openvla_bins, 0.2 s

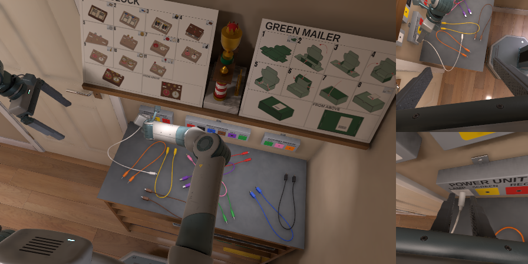R -260 -62 1376, -29 -21 93, 82 45 35, 30. L -459 -43 941, 39 46 80, 8 85 -53, 126. Base. Camera 1285, 4 -52 -85

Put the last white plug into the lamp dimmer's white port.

133 133 110 128 128 128 59 143 140 150 128 136 127 172 128 128 128
